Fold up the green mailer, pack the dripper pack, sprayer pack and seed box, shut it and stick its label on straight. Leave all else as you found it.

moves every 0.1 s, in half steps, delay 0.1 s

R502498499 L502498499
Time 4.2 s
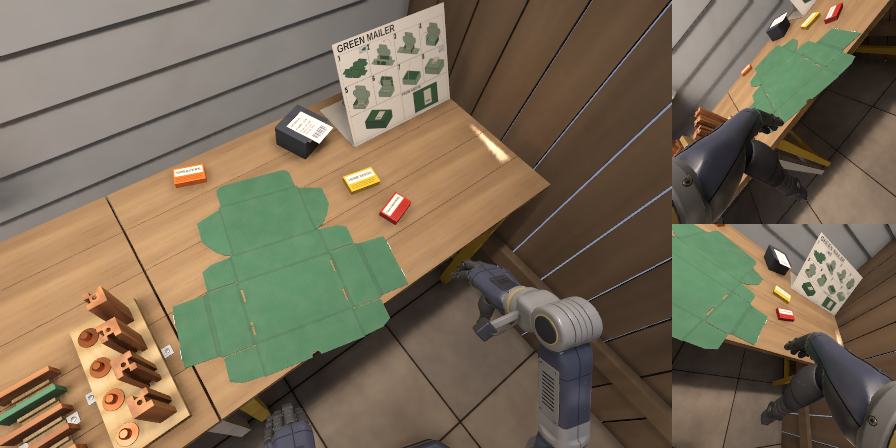C559 R579683318500600500472500596096t515488623i521606624m504606625r487607622l472604602e602687243 L497691252500600500528500404096t515512623i521394624m504394625r487393622l472396602e521700183

R504494498 L502494499
R504484498e500484500 L504482498e500484500
R502468499e502468499 L504468498e504468500
R502454499e498456501 L504454498e498456501
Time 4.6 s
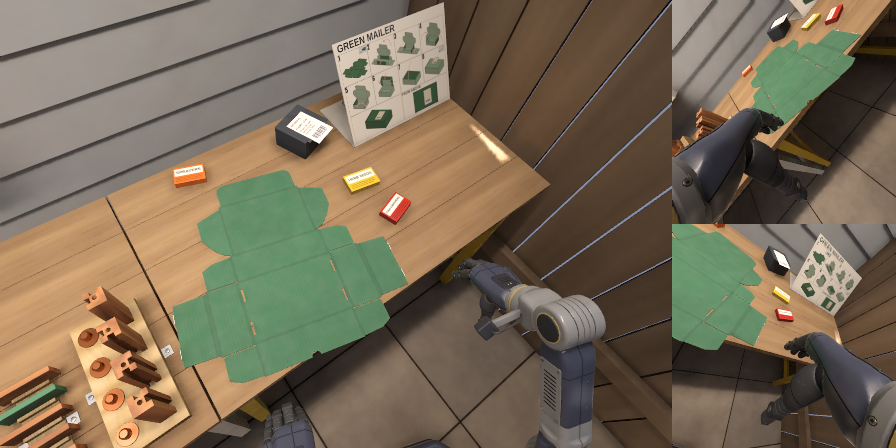C559 R579679318500600500472500596096t515488623i521606624m504606625r487607622l472604602e602684243 L497688252500600500528500404096t515512623i521394624m504394625r487393622l472396602e520696183

R504446498e496452505 L504446498e484452500
R504452498e497456504 L502450499e488454500
R502456499e498458501 L502456499e496458500
R502460499e500460500 L502460499e501460502
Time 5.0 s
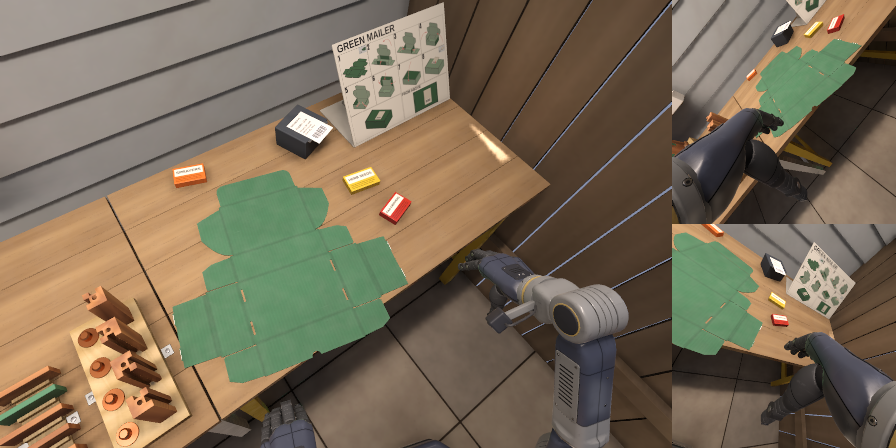C559 R579669318500600500472500596096t515488623i521606624m504606625r487607622l472604602e601674244 L497677252500600500528500404096t515512623i521394624m504394625r487393622l472396602e518686183

R504460498e500460500 L502460499e503460501
R504460498e500460500 L502458499e501460502
R504458498e500460500 L504458498e500460500
R502464499e504462498 L504464498e509462500
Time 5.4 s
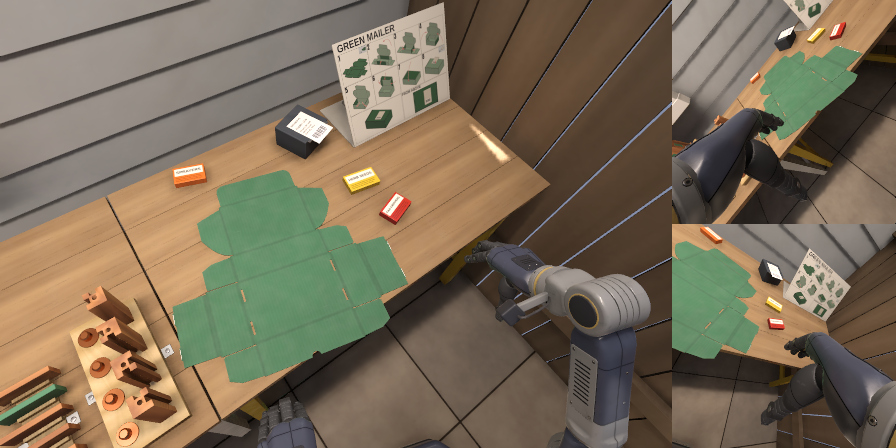C559 R579660318500600500472500596096t515488623i521606624m504606625r487607622l472604602e601665243 L497668252500600500528500404096t515512623i521394624m504394625r487393622l472396602e518677183

R502476499e507470496 L502476499e518472499
hold
L504498498
hold
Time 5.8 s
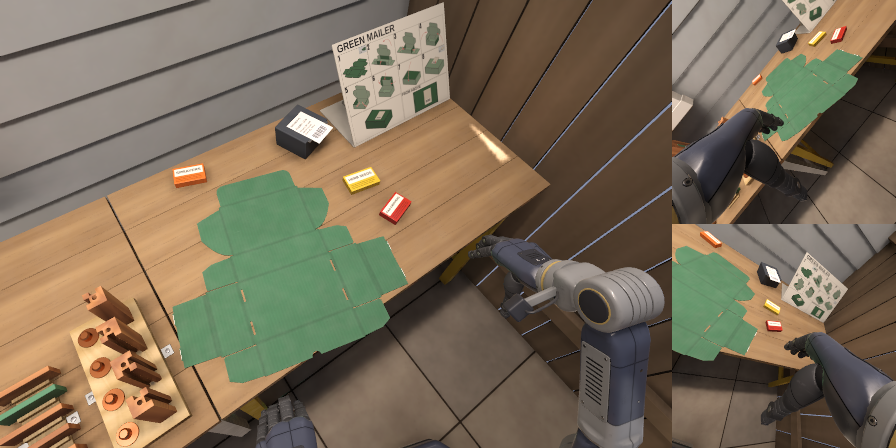C559 R579657318500600500472500596096t515488623i521606624m504606625r487607622l472604602e602661243 L497665252500600500528500404096t515512623i521394624m504394625r487393622l472396602e521673183

hold
hold
B501500500
B507501500
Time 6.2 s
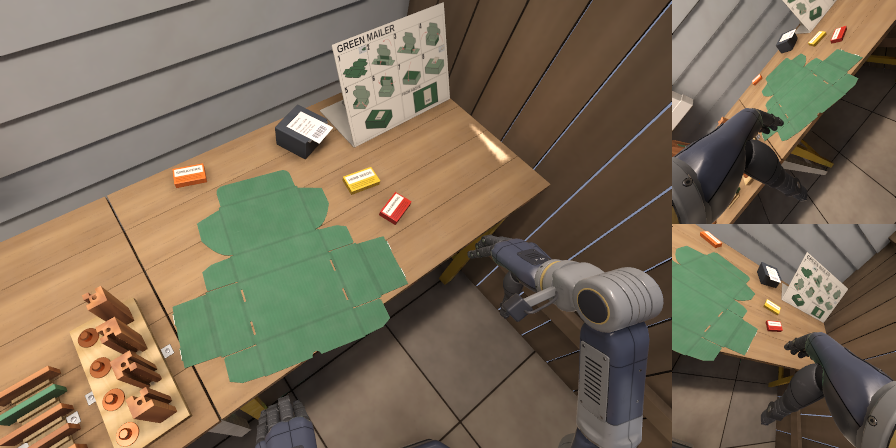C559 R579657318500600500472500596096t515488623i521606624m504606625r487607622l472604602e602661243 L497665252500600500528500404096t515512623i521394624m504394625r487393622l472396602e521673183

B517502500
B528503501
B537504501
B545505501
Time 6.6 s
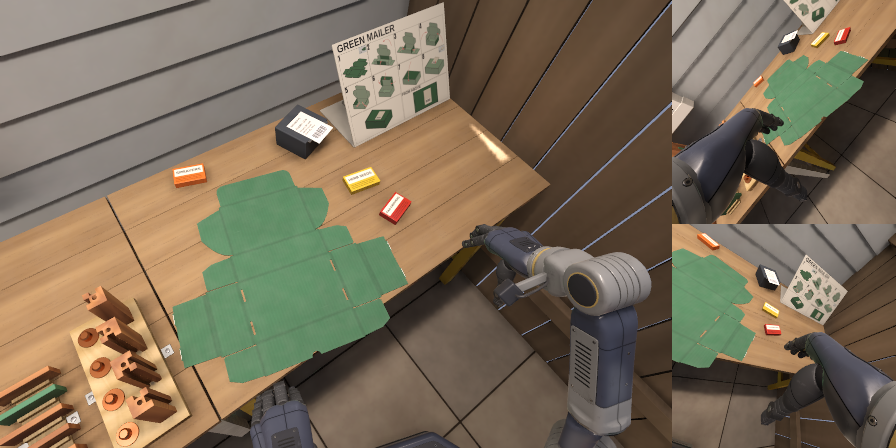C559 R574656327500600500472500596096t515488623i521606624m504606625r487607622l472604602e598661253 L493665262500600500528500404096t515512623i521394624m504394625r487393622l472396602e516673193

B550505501
B553506502
B553506502
B552506501
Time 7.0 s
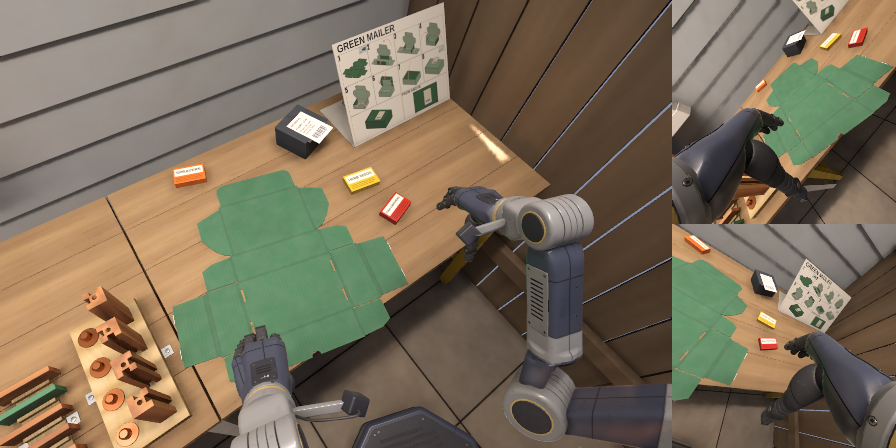C559 R565657350500600500472500596096t515488623i521606624m504606625r487607622l472604602e589661275 L483665284500600500528500404096t515512623i521394624m504394625r487393622l472396602e508673214

B548505501
B543504501
B535503501
B526503500
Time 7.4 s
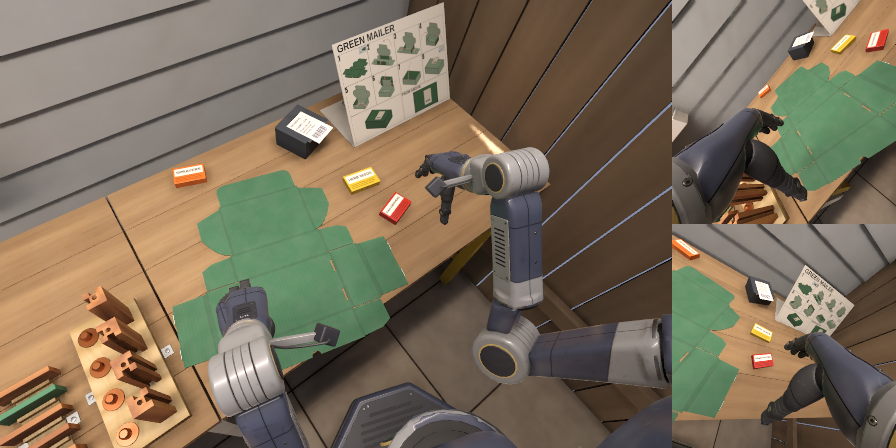C559 R557657368500600500472501596096t515488623i521606624m504606625r487607622l472604602e582661292 L476665301500600500529499404096t515512623i521394624m504394625r487393622l472396602e501673231

B515502500
hold
hold
hold
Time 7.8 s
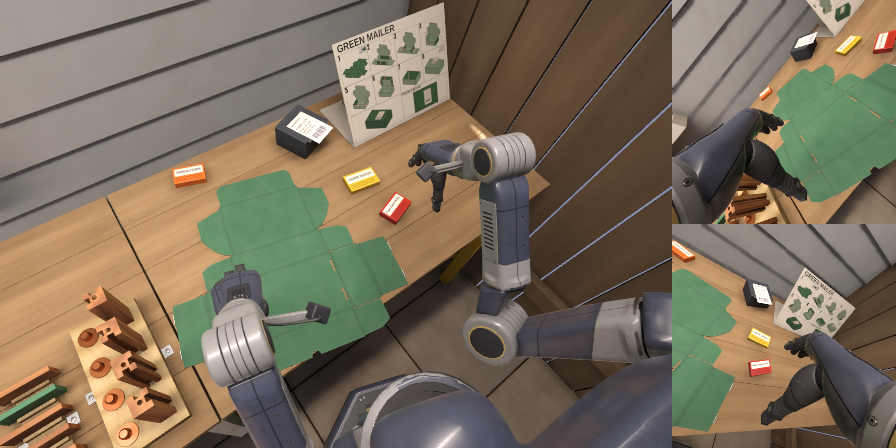C559 R555657370500600500471500596096t515488623i521606624m504606625r487607622l472604602e580661296 L475665304500600500529500404096t515512623i521394624m504394625r487393622l472396602e499673235

hold
R501502506
hold
hold
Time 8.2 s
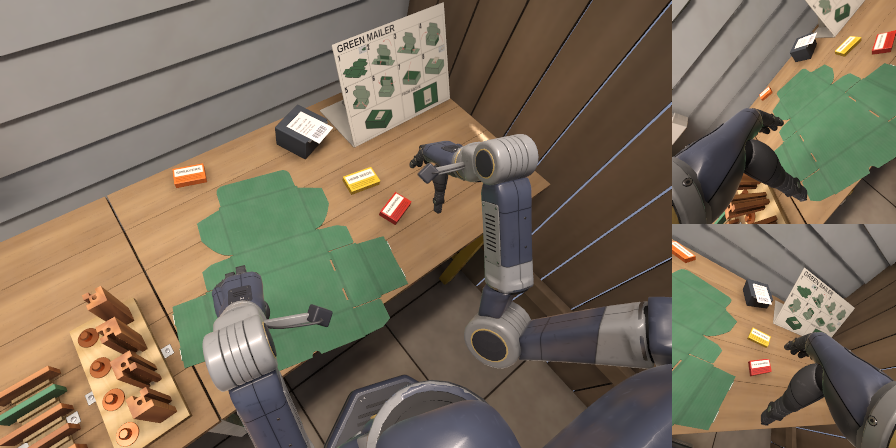C559 R556657371500600500471500596096t515488623i521606624m504606625r487607622l472604602e580661296 L475665305500600500529500404096t515512623i521394624m504394625r487393622l472396602e499673235

hold
R482540485497494499500 L470528512497500499500t500499500i500501500m500502500r500502500l500501501
R462584475495488498500 L434560529495500498500t500490501i500510501m500510500r500510500l500507504
R453600473492488498500 L419572535492498498500t500492502i500505501m500504500r500507500l500505503
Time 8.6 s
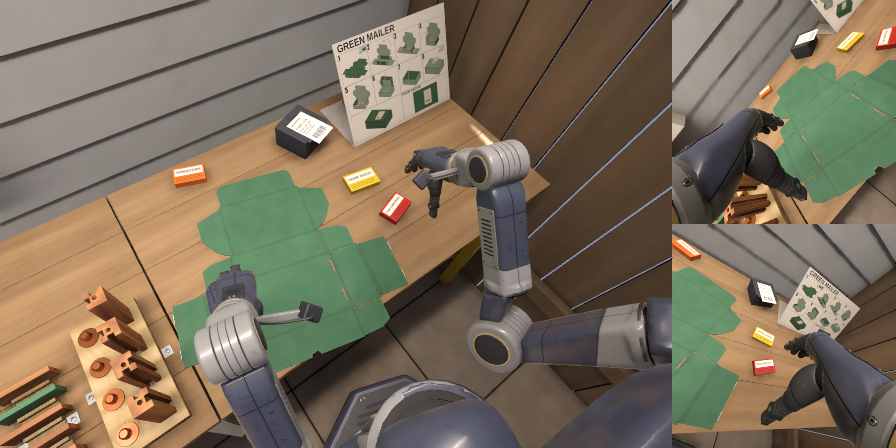C559 R551666368501600498467503594096t515488623i521606624m504606625r487607622l472604602e583665292 L468672308501600497528497404096t515509624i521398625m504397625r488397622l472398604e498673235

R452598471492488498500 L419572535493498499500t500480503i500511502m500507500r500507500l500505503
R454598470494488497500 L421572534496498500500t500498500i500501500m500501500
R456596469494488497500 L420570532496498500500t500486501i500508501m500505500r500502500
R459594475493488499500 L420568532495500498500t500506498i500498499m500502500e452476512
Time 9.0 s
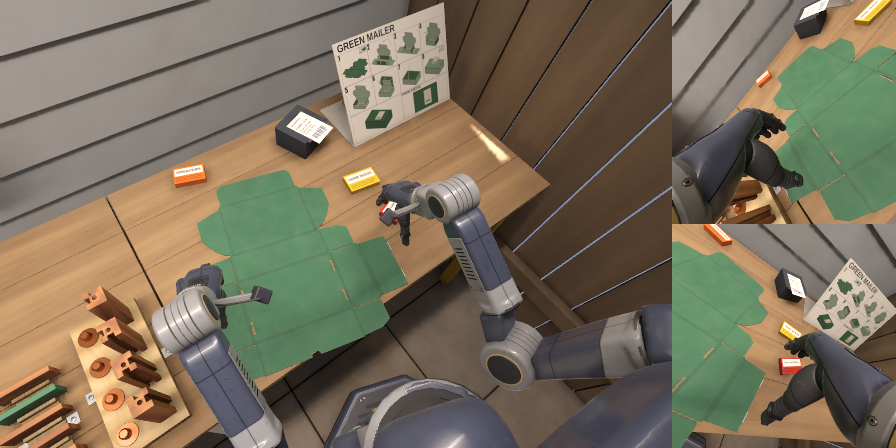C559 R541688362505600492459509591096t515488623i521606624m504606625r487607622l472604602e590670287 L449688315503600492530491405077t515497626i521406626m504403625r488404622l472403606e491670238

R463594482494488501500 L425570534496500500500t500493500i500504500m500504500e451474518
R479590500 L441576530496498502500t500509499i500497499m500499500
R495582516500498500500e507504501 L461578524t500506499m500499500
R505558518 L476568518
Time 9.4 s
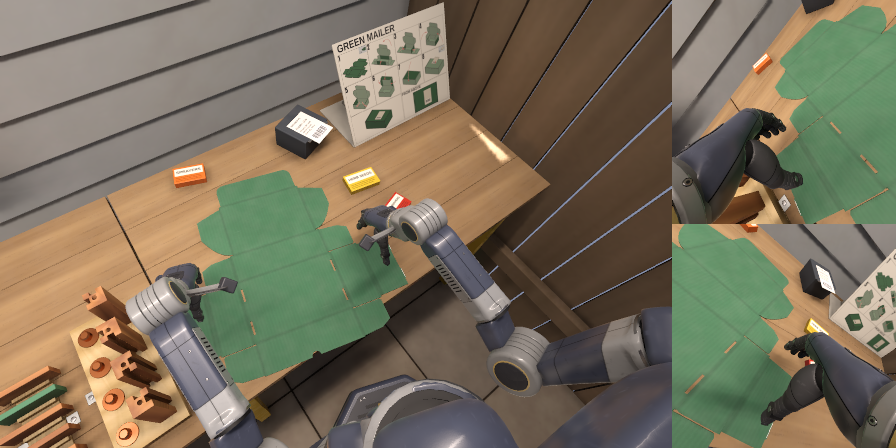C559 R535708362506599489454513588096t515488623i521606624m504606625r487607622l472604602e593672286 L436705322504599488530487405080t515500625i521405625m504404625r488404622l472403606e484667242

R506530511 L486556512501500502500
R505512504 L495532507
hold
R502498499 L502498499
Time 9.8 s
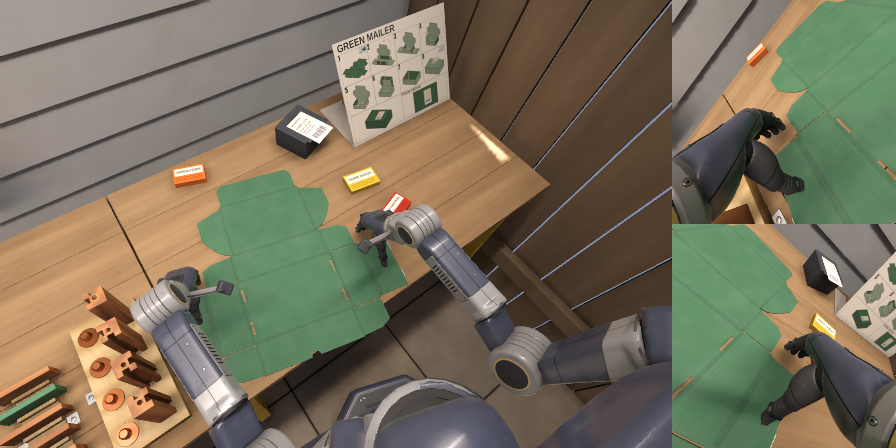C559 R535712363506599489454512588096t515488623i521606624m504606625r487607622l472604602e594672286 L434713324504599488530488405083t515502624i521405625m504404625r488404622l472403606e484667244

hold
hold
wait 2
R504496498 L505496497
hold
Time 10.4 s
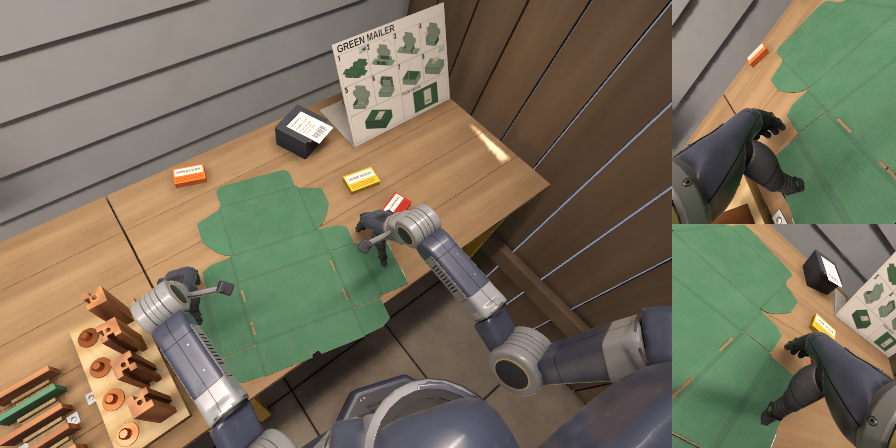C559 R535712363506599489454512588096t515488623i521606624m504606625r487607622l472604602e594672286 L434712324504599488530488405083t515502624i521405625m504404625r488404622l472403606e485667244

hold
hold
R504514498 L502514499
R503530496 L504528498
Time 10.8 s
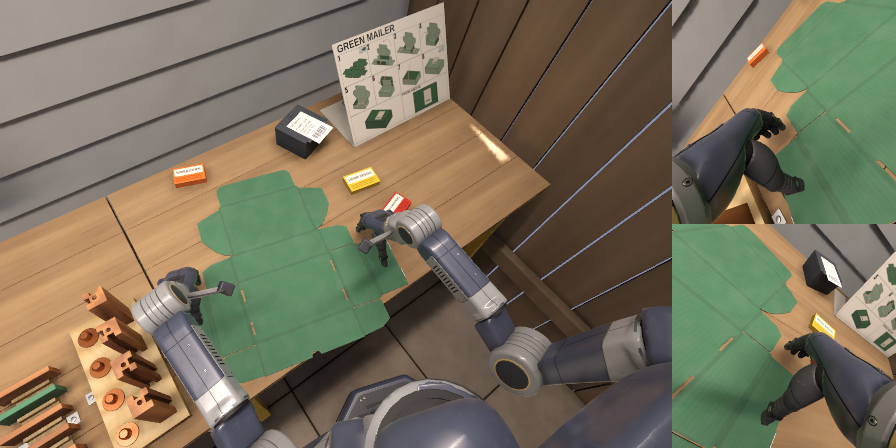C559 R535713363506599489454512588096t515488623i521606624m504606625r487607622l472604602e594672286 L434714324504599489530488405083t515502624i521405625m504404625r488404622l472403606e485667244

R503536496 L504536495
R504534498 L503532496
R504522498 L503520496
hold
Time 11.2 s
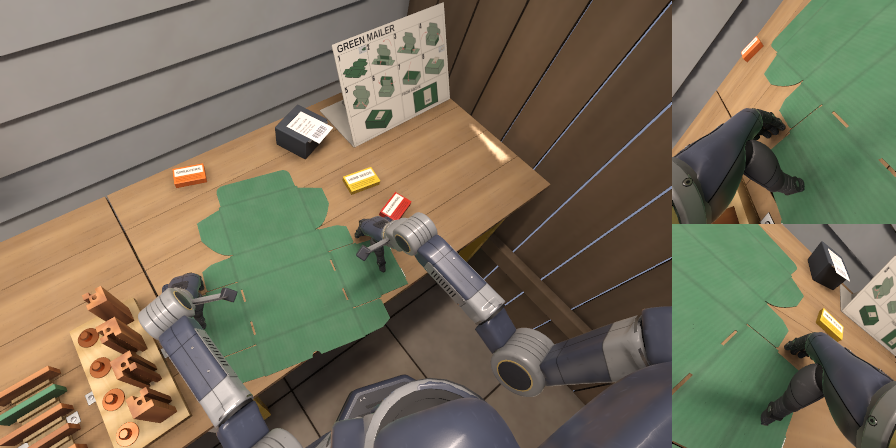C559 R536720363506599489454512588096t515488623i521606624m504606625r487607622l472604602e596673286 L434720324504599489530488405083t515502624i521405625m504404625r488404622l472403606e487669244

hold
hold
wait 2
R500500487 L511500492
R499500478 L522500486
